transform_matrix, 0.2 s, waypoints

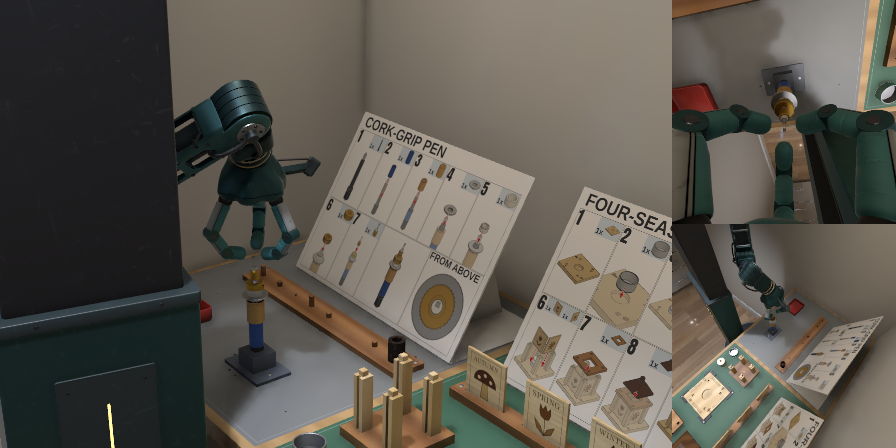R 49 -261 980, 0 -1 -100, -89 46 0, 27, tips 0 -22 136, 19 11 136, -19 11 136. Base. Camera -1234 183 1584, 85 -37 -38, -40 -91 0
matrix: -0.456 -0.890 -0.002 0.049 -0.890 0.456 -0.006 -0.261 0.006 -0.001 -1.000 0.980; gripper: 0.027; thumb: 0.000 -0.022 0.136; index: 0.019 0.011 0.136; middle: -0.019 0.011 0.136
base: 0.000 0.000 0.000

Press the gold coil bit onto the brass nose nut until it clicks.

matrix: -0.517 -0.856 0.002 0.101 -0.856 0.517 0.002 -0.256 -0.002 0.000 -1.000 1.030; gripper: 0.032; thumb: 0.000 -0.024 0.136; index: 0.021 0.012 0.136; middle: -0.021 0.012 0.136
base: 0.000 0.000 0.001
